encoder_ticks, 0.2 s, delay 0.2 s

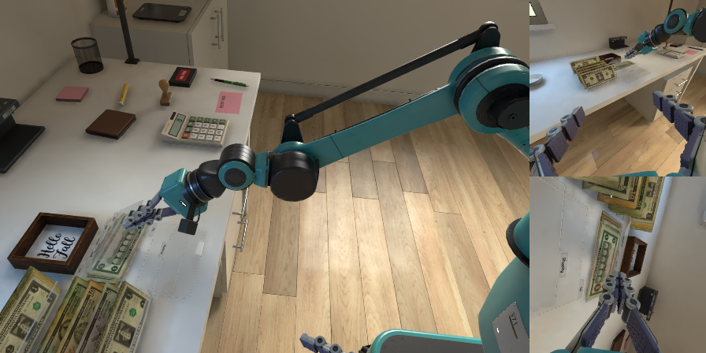R joints -3 57 124 10 35 85, 907 -104 816, 81 14 -57, 58 -2 81, 0. L joints 19 29 160 65 54 115, 597 171 865, 79 -51 -34, -49 -86 16, 116. Torso joints 7. Camera 626 342 1401, 4 -73 -69, -99 -10 5
2011,2696,3455,2157,2448,3018,0,2261,2379,3871,2792,2665,3353,116,7

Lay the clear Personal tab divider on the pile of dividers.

2012,2712,3461,2161,2443,3015,0,2261,2380,3871,2792,2665,3352,116,7
